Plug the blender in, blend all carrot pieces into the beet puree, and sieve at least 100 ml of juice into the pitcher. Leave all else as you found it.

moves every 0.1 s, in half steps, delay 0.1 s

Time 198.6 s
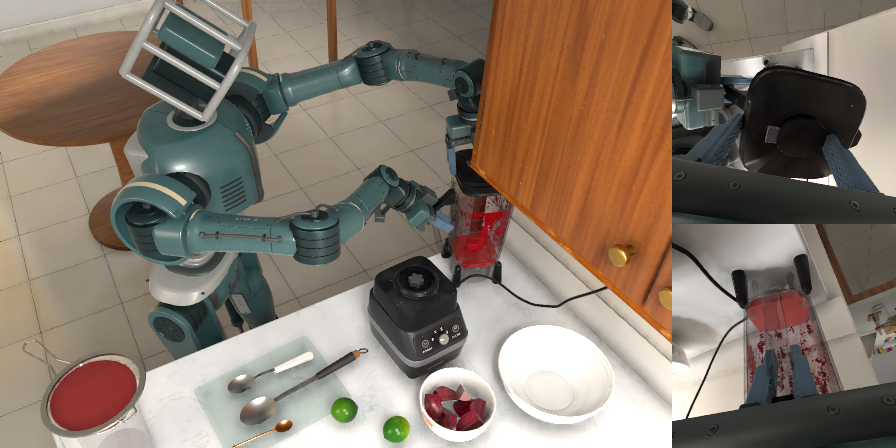C542 R562752528574566509489500599016e487695459 L572714529514599501599486510090e520679587

hold
hold
hold
hold
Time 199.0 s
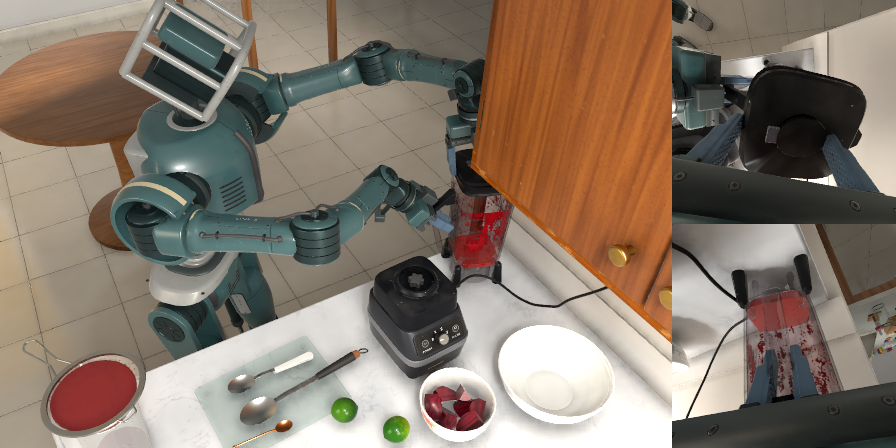C542 R562752528574566509489500599016e487695459 L572714529514599501599486510090e520679587

hold
L502498499494500493500e498494517
L502500499491500488500
L502502501488500485500
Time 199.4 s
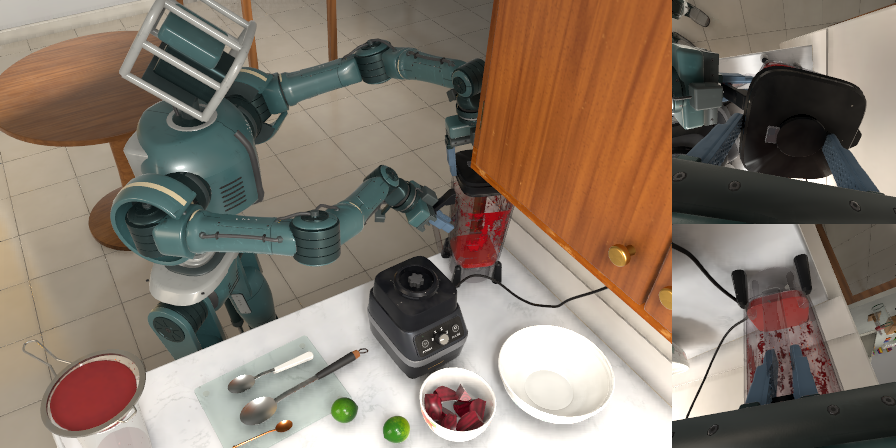C542 R562752528574566509489500599016e487695459 L572714529517599499598483511090e520679588

L502510501488500485500
L500518500491500490500
L496524501
L491516506
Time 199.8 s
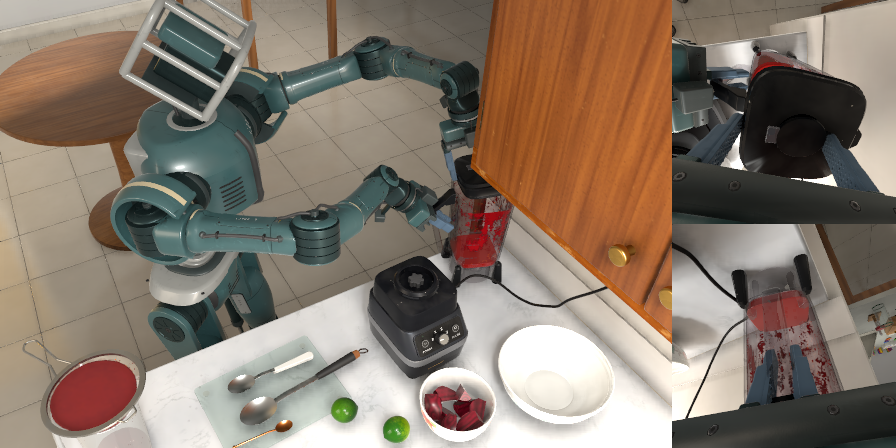C542 R562752528574566508489500599016e487695459 L572717530526596492596475512090e520681596

L488506509
L491504506506500507500
L500510500512500515500
R501498496 L503514497515500517500
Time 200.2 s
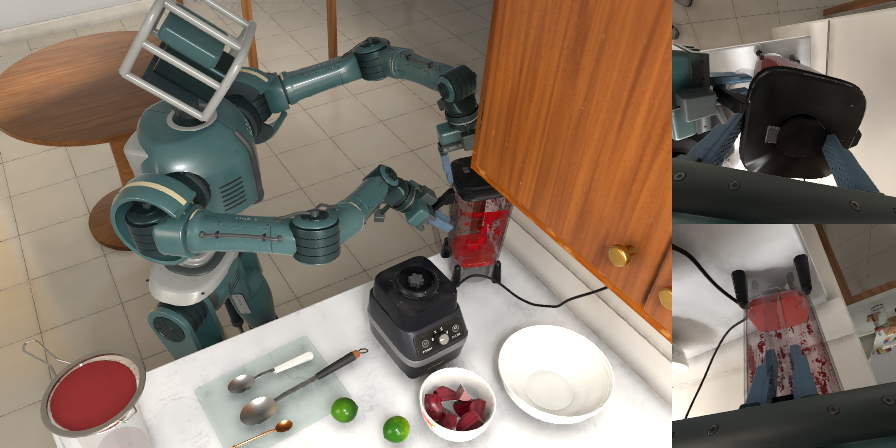C542 R561752529574566509488500599016e487695459 L571719531523597494597478511090e520683598

L503516495512500515500
L503518497508500508500
L503520497
hold
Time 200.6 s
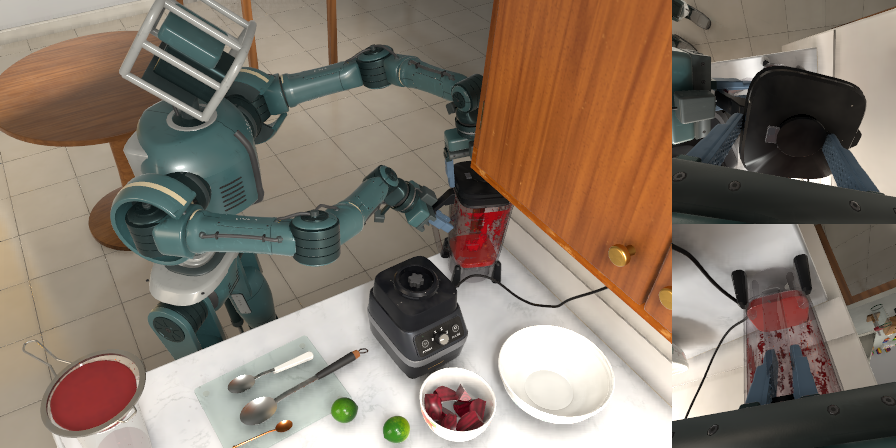C542 R561752528574566509488500599016e487695459 L572723530514599501598486510090e521683590

hold
L500498500
hold
hold
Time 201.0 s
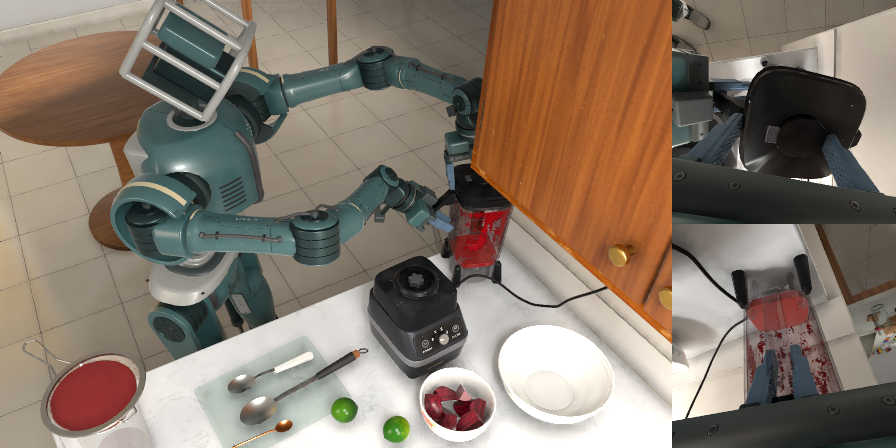C542 R561752528574566509488500599016e487695459 L572724530514599501598486510090e521684589

hold
hold
L501500498
hold
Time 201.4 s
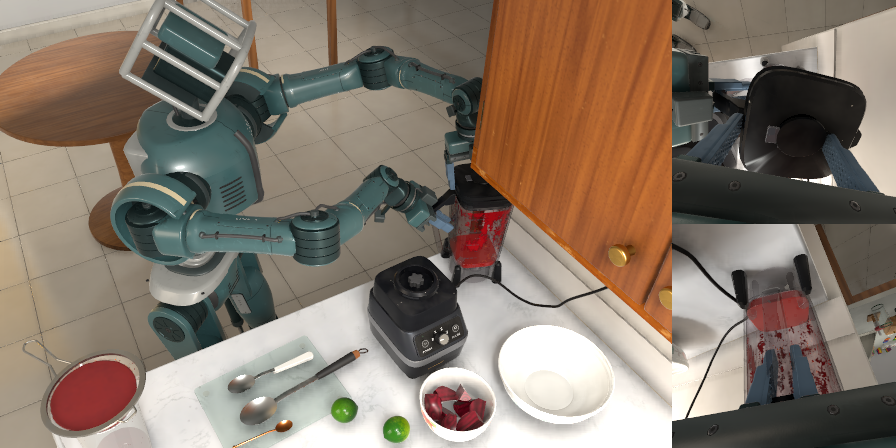C542 R561752528574566509488500599016e487695459 L572724530514599501598486510090e521684589

hold
L500498500
hold
hold
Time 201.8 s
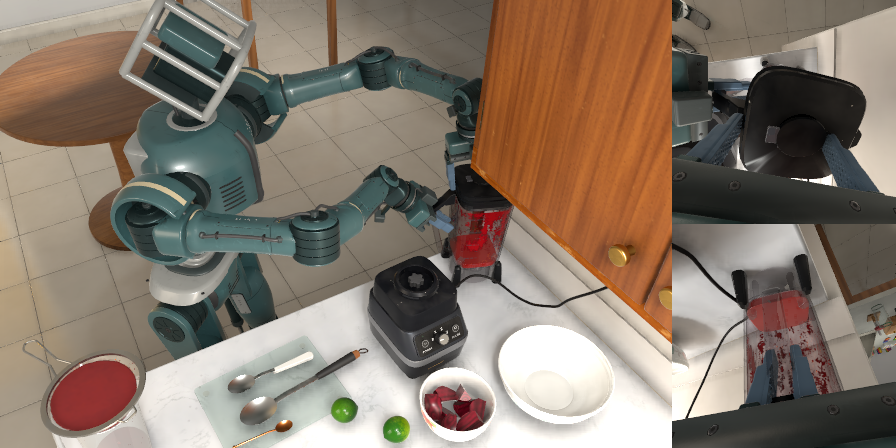C542 R561752528574566509488500599016e487696459 L572724529514599501598486510090e521684589

hold
hold
L500506500
L500516500
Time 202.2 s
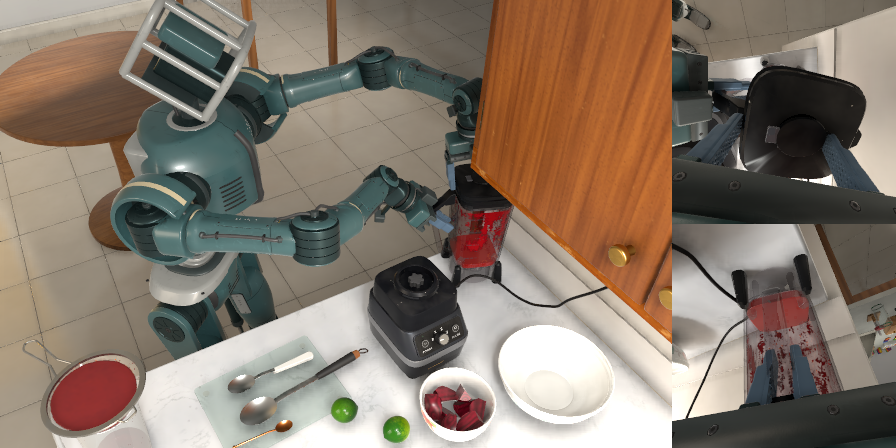C542 R561752528574566509488500599016e487696459 L572724529514599501598486510090e521684589

L500524500
L500526500
L500534500
L502540501
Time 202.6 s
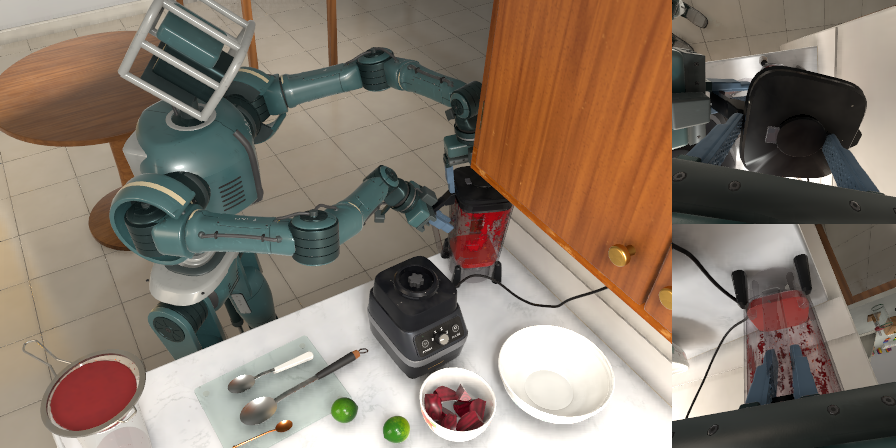C542 R561752528574566509488500599016e487696459 L572726529515599501598485510091e521685590

hold
hold
L502530501
L502518501e500502500
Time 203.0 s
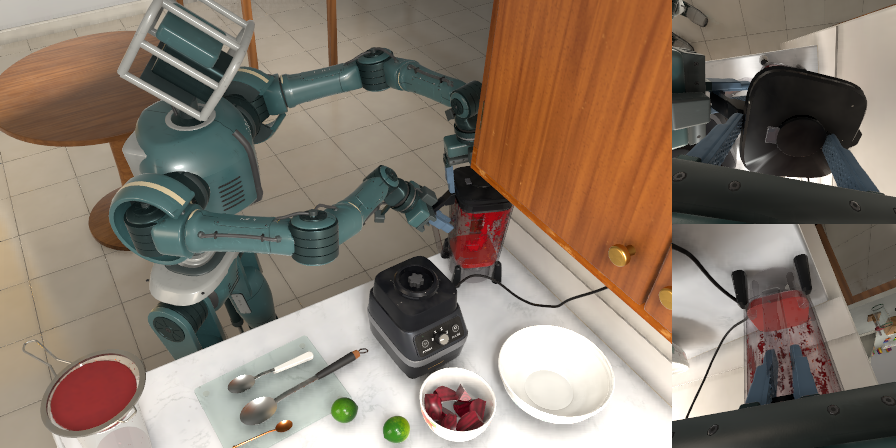C542 R561752528574566509488500599016e487696459 L572726529515599500598485510090e521685590

L502506501e499494496
L502496499e498492494
L500494500
hold
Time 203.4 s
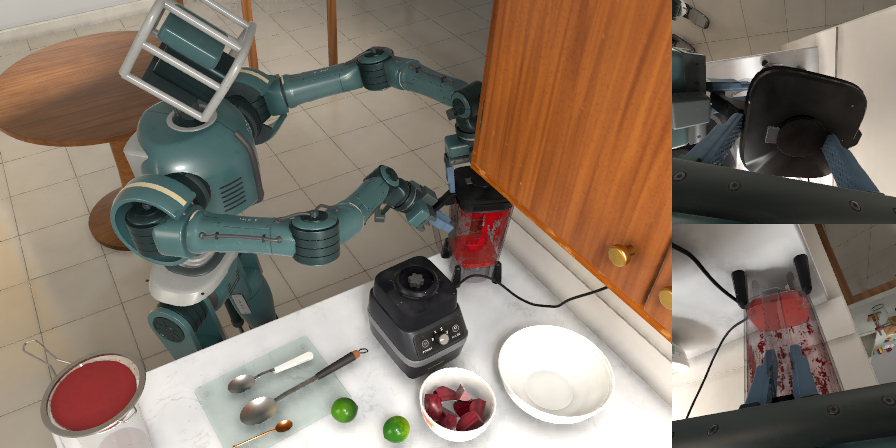C542 R562752528574567509488500599016e487696459 L572725529514599501598486510090e521684590

hold
hold
hold
hold
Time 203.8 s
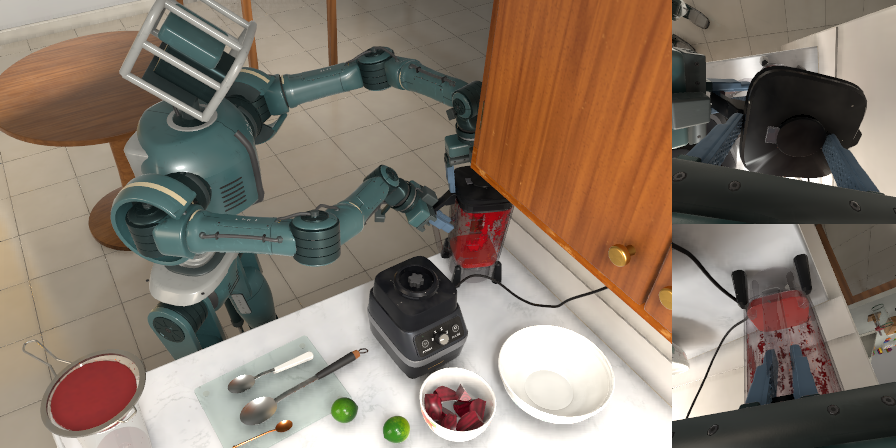C542 R561752528574567509488500599016e487695459 L572725529514599501598486510090e521684589

hold
hold
hold
hold
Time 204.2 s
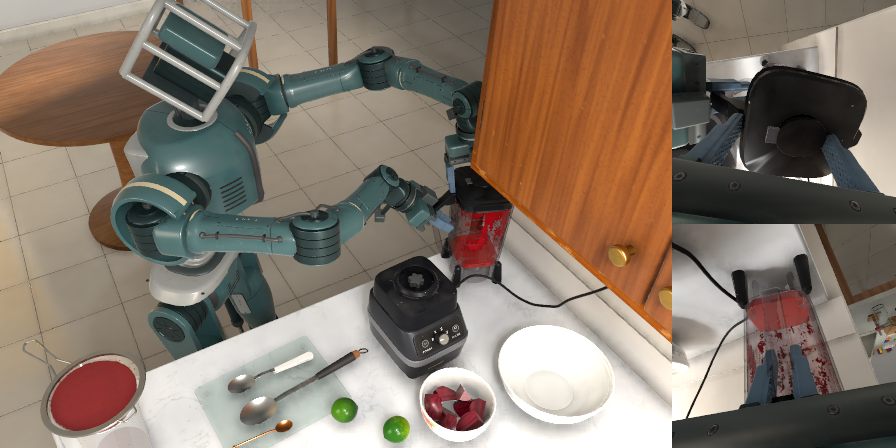C542 R562752528574567509488500599016e487695459 L572725529514599501598486510090e521684590

hold
hold
hold
hold
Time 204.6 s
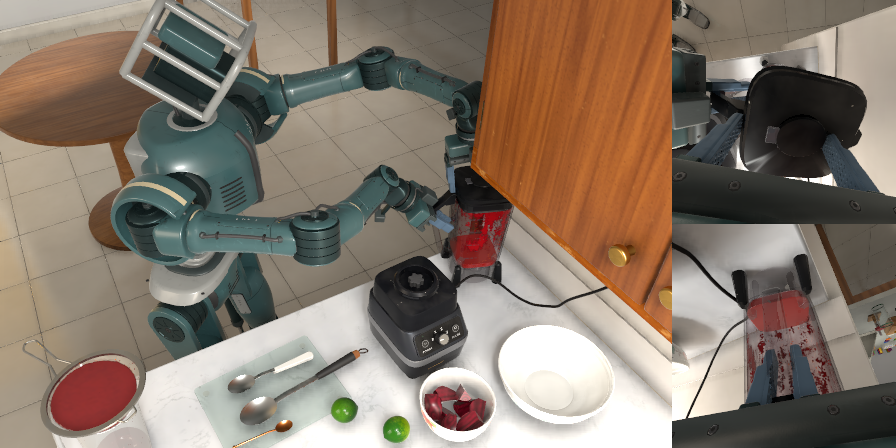C542 R562752528574567509488500599016e487695459 L572725529514599501598486510090e521684590

hold
R502502501500502500531 L500496500501500502516
R501500502
L500482500
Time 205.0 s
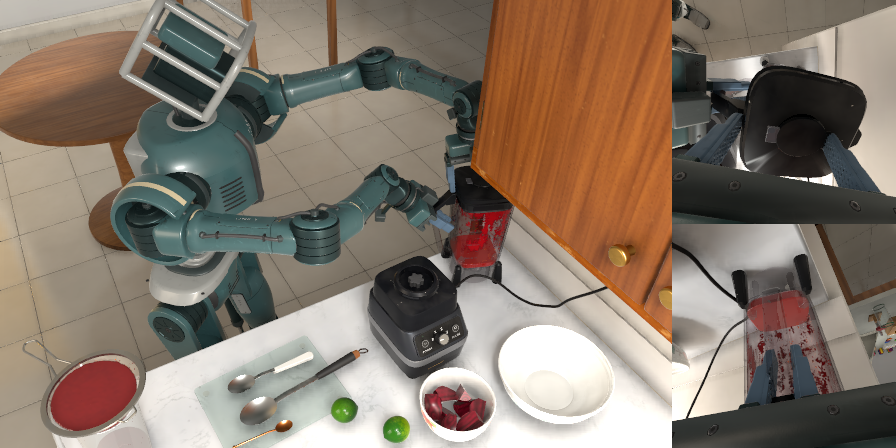C542 R562752528574567508489500599021e487695459 L572725529514599501598486510097e521684589

L499470502500500500509
L492456510498502501500
L481450523494504502500
L461470549488506503500
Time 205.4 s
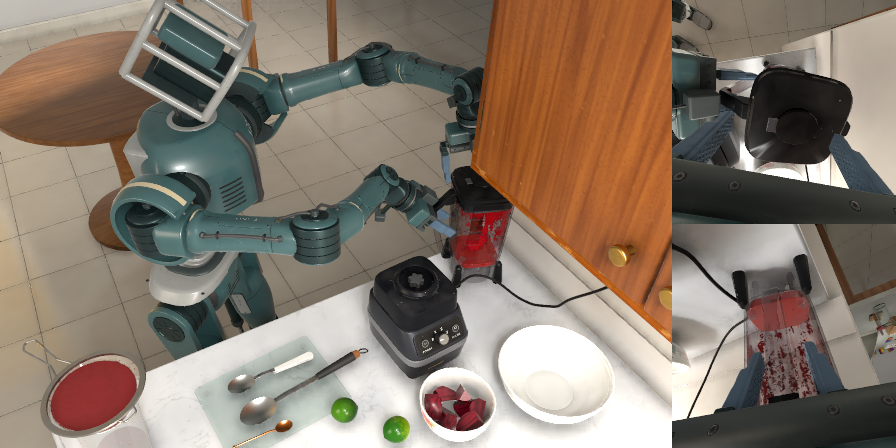C542 R562752528574567508489500599047e487696460 L571717531514599500599487509110e520681589

R498498501 L445496574483508506500e479514617
R490490501 L438508587481510507500e467524628
R477480498 L435508585481510507500e459530620
R461472494 L434510579481510507500e451534612
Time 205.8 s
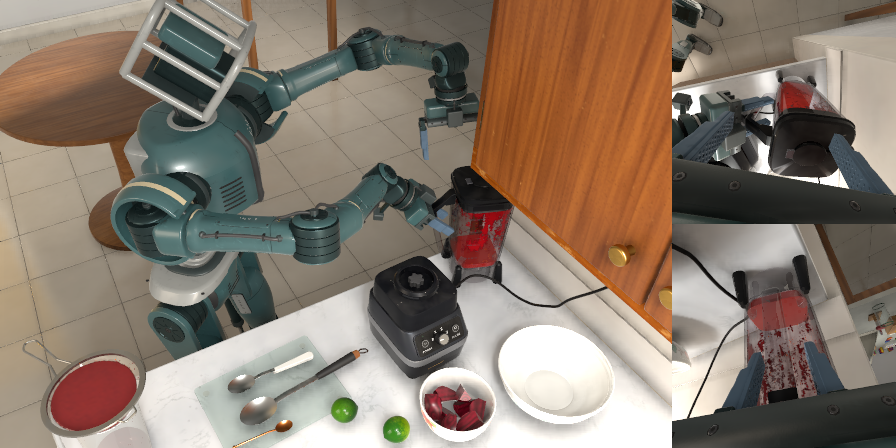C542 R560751528574567508489500599047e487695459 L560715547510599486599491504110e516683611

R452464492 L434512573481510507500e444532602
R452458490 L434518555479510508500
R455454485500500500540 L432526532479510508500
R464444472500500500540 L431534506479512508500
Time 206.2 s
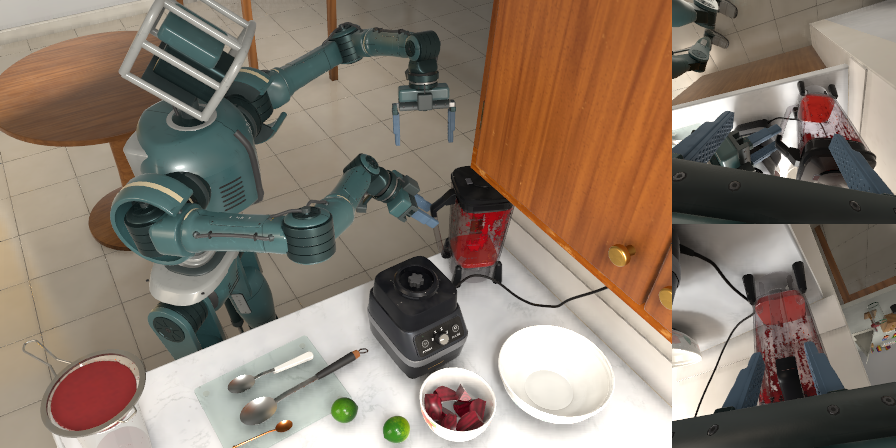C542 R550742526574566508489500599047e485689454 L545718561503596471600496498110e504690634

R476432457500500500540 L431540481478512510500
R482426447500500500540 L431546456478512510500
R485422444501500502540 L431552442477512508500
R487422443499500502535 L431554435477512508500
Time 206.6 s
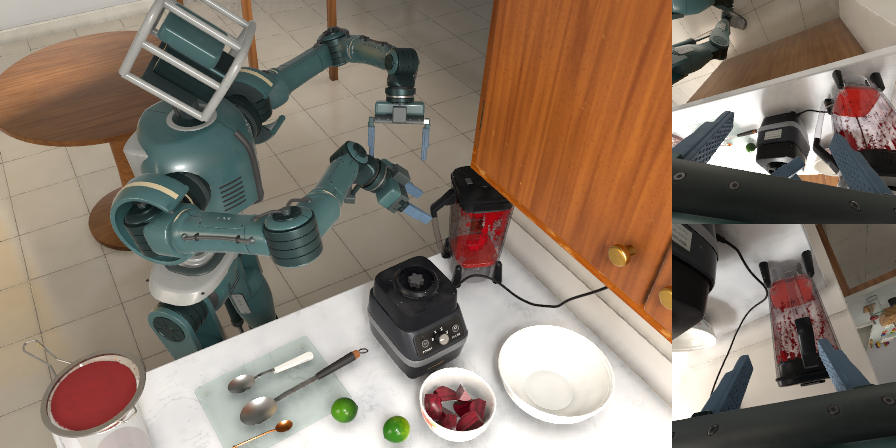C542 R544727517575566509489500599080e479680444 L530728555494589455599501489110e496697643

R488428447 L428552432475512509500
R492448461 L430548429475512509500e504516499
R496468476 L430546429477510508500
R499484490 L429542428477510508500
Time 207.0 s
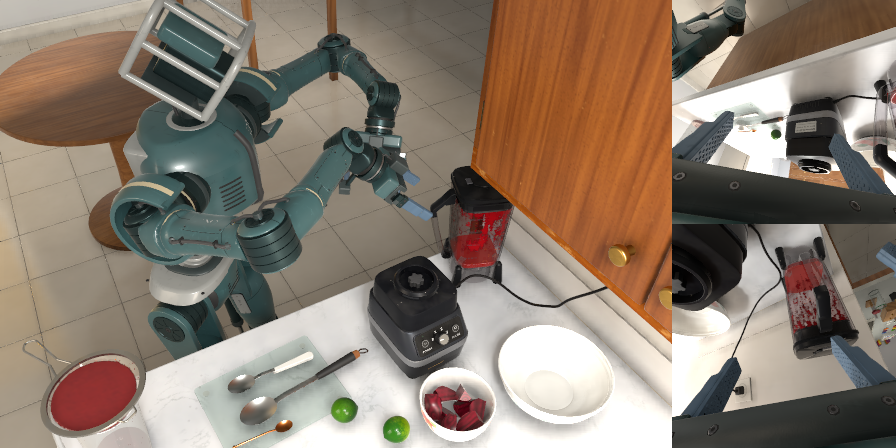C542 R541713507574567508489500599108e471673434 L514739540485579441598504480110e496701643

L429536428477512506500
L430530423477512506500
L430526421479510508500e538528457
L427524420479510508500e542528448
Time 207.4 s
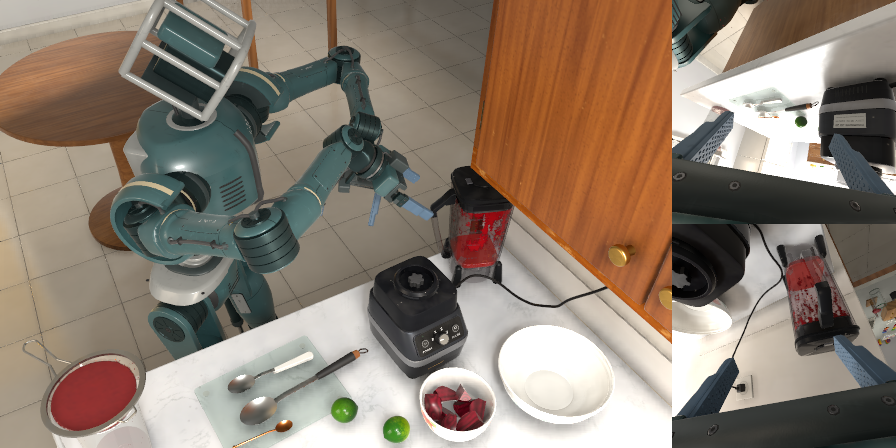C542 R541712506574567508489500599110e470672433 L498747523475567430596505471110e501708638

L429520419479510506500
L432518421479510506500
L435516426481510505500
L450514443485506504500
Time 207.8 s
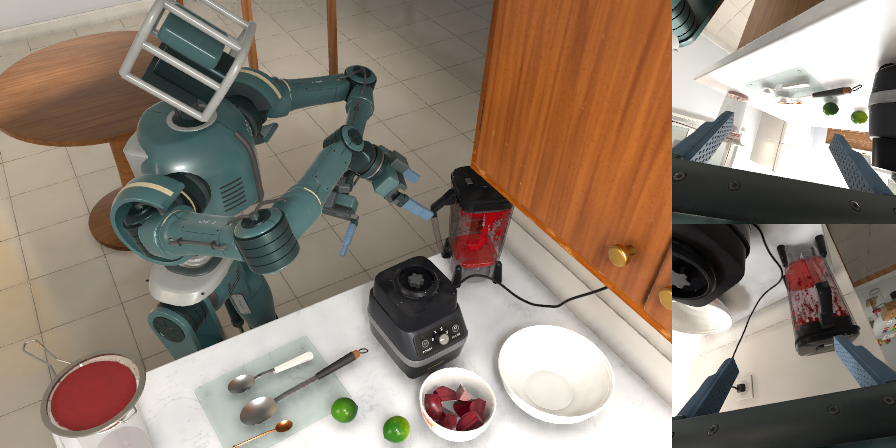C542 R541712506574567508489500599110e470672433 L482751506466553423593505463110e510715625

L470510463490504503500
R500500500 L487504483
hold
L500500500500500500500
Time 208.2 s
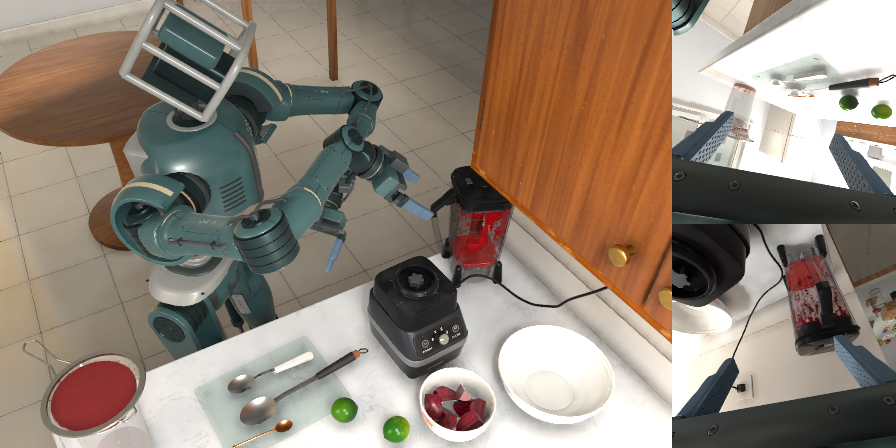C542 R542712506574567508489500599110e470672433 L475752499463548421591504460110e513721616

hold
hold
hold
R499502498
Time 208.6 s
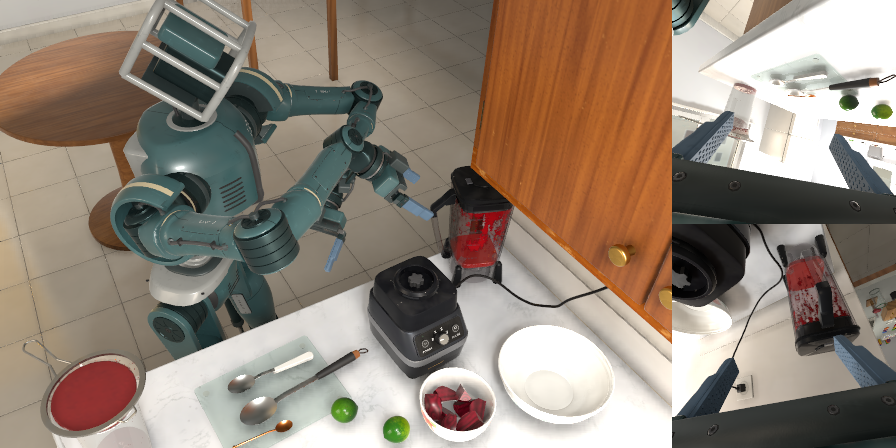C542 R541712506574567508489500599110e470672433 L475752499463548421591504460110e513721616

R499504498
R499504498
R500502500
hold
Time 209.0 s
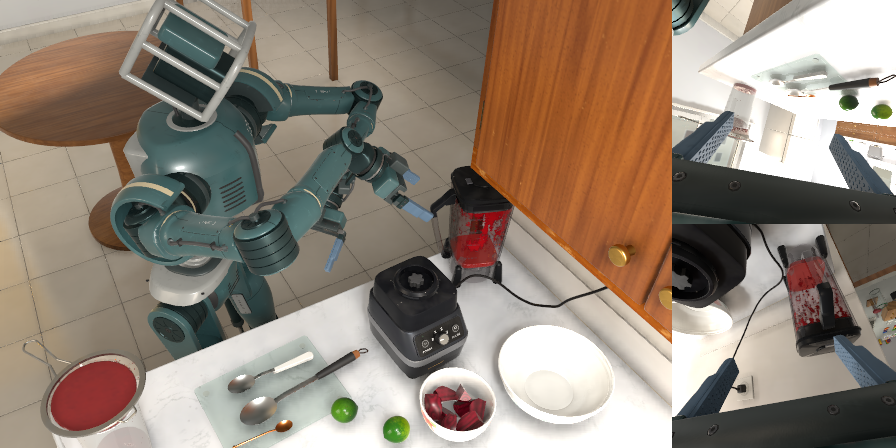C542 R541713506574567508489500599110e470672433 L475752499463548421591504460110e513721616

hold
hold
hold
hold
